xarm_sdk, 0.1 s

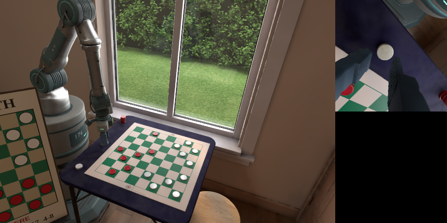R 321 -3 751, -9 20 -97, -39 89 22, 33. Base. Camera 856 -853 1484, -21 84 -50, 96 28 7
arm.set_servo_cartesian([321.2, -2.6, 750.8, 167.0, -0.2, -156.2])
arm.set_gripper_position(309)
base.move(0.0, 0.0, 0.0)

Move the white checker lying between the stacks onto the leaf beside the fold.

arm.set_servo_cartesian([306.7, -1.9, 744.9, 166.0, -0.1, -150.7])
